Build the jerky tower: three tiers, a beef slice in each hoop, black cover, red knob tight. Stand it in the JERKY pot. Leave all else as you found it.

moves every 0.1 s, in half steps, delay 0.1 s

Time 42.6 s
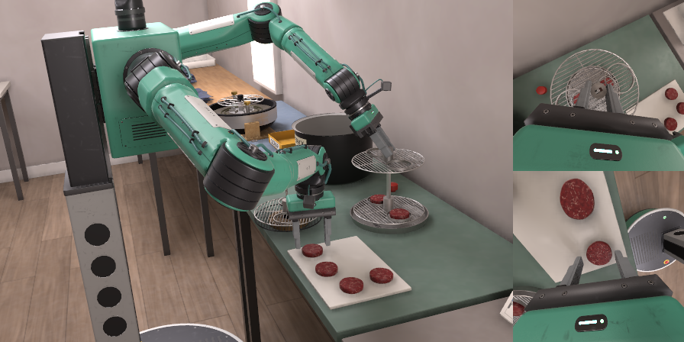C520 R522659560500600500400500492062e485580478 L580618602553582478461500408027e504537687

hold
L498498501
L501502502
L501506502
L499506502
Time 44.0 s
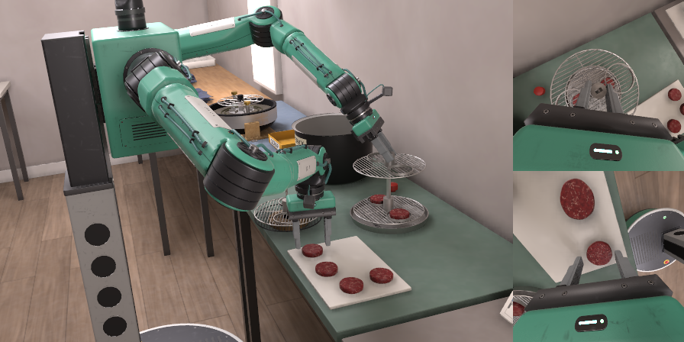C520 R522659560500600500400500492062e485580478 L580624602553582478461500408027e504543686

L496564501e505564495
L496566501
L496562501e501562489
L496550501e498558499
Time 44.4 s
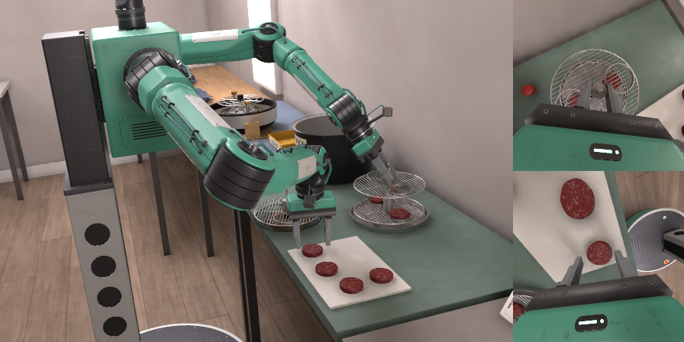C520 R522659560500600500400500492062e485580478 L580639602553582478461500408027e505556686

L496532501e498544499
L496512501e500524494
L496502501500500500518
hold
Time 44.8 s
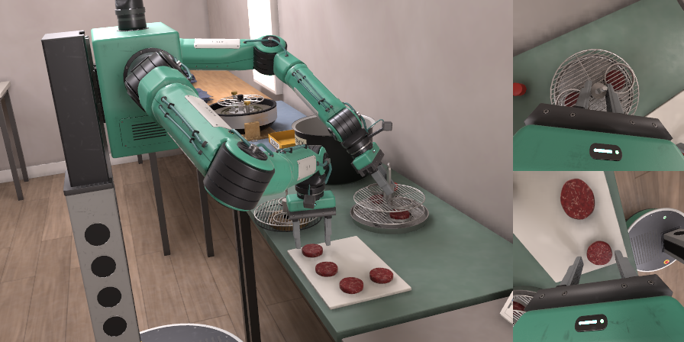C520 R522659560500600499400500492062e485580478 L580645602553582478461500408029e505561686

hold
hold
L495494503
L484482508
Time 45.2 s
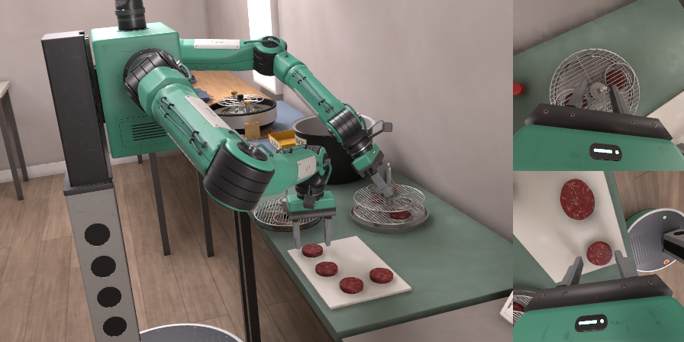C520 R522659560500600499400500492062e485580478 L580645602553582478461500408045e505561686

L466468513500500500514
L436462517
L409466515
L390480512
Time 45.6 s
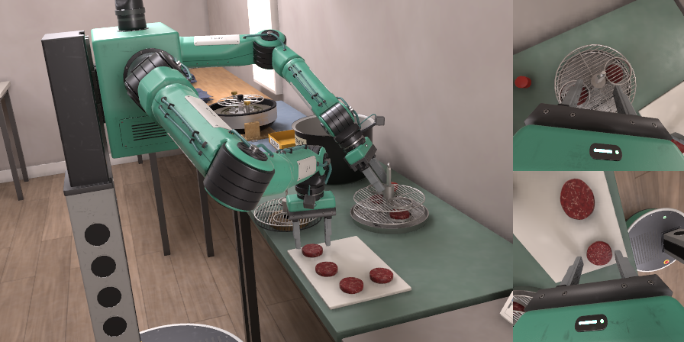C520 R522659560500600500400500492062e485580478 L571639604553582478461500408059e504554694

L380494506
L377502505
L373504504
L373504504
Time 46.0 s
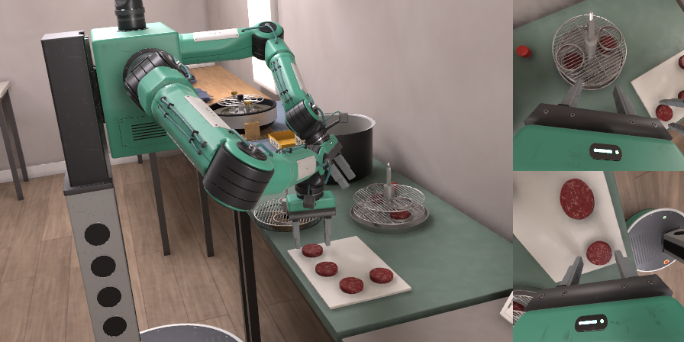C520 R522659560500600500400500492062e485580478 L546638606553582478461500408059e503552701

L375502504
L381502504
L394502505
L416502503
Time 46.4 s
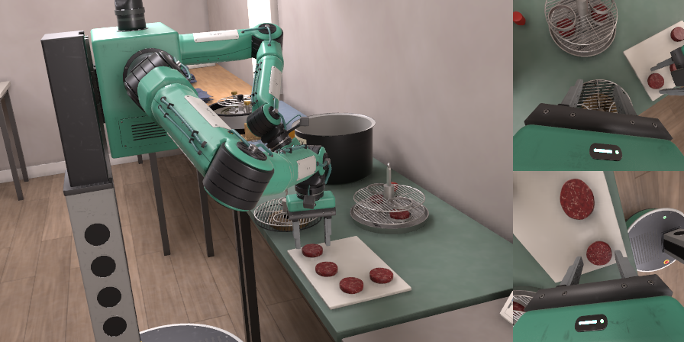C520 R522659560500600500400500492062e485580478 L524639606553582478461500408059e503554702

L443502502
L471502501
hold
hold
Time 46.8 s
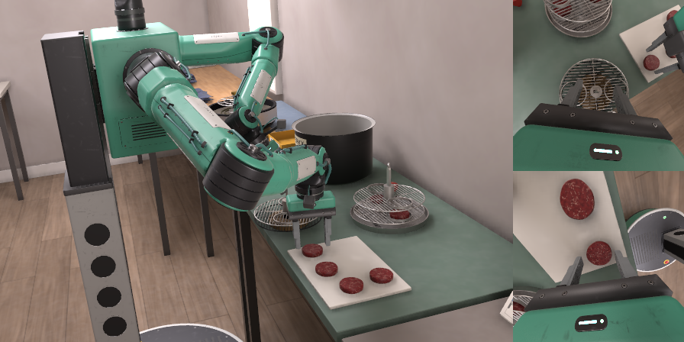C520 R522659560500600500400500492062e485580478 L511639607553582478461500408059e503556701

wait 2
R496500501
R496506501
R498508501
R498508501
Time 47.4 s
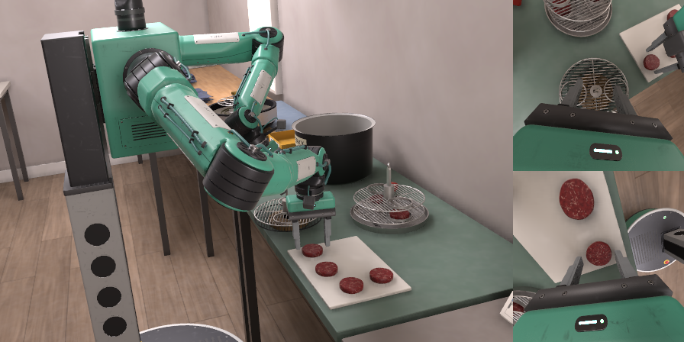C520 R522660560500600500400500492062e485580478 L511639607553582478461500408059e503556701

R498508501
R496510501
R496510501
R498508501502500499500
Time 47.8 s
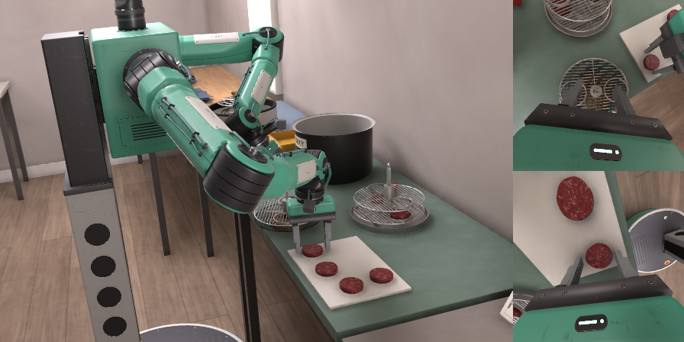C520 R521663560500600499400500492062e485581479 L512639607553582478461500408059e503556701

R498508501
R496508499
R498498501
hold
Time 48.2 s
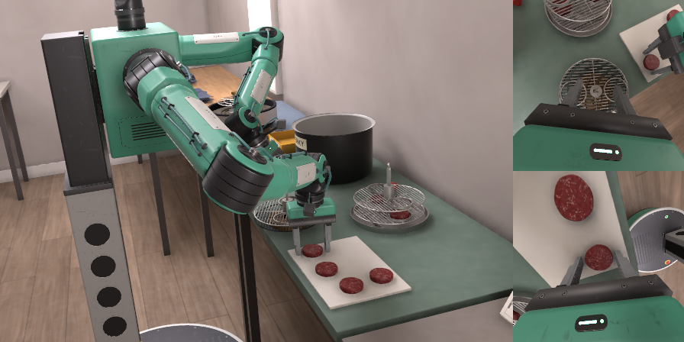C520 R522664560500600501400500492061e485581478 L511639607553582478461500408059e503556701

hold
hold
hold
hold
R496498501500500500478
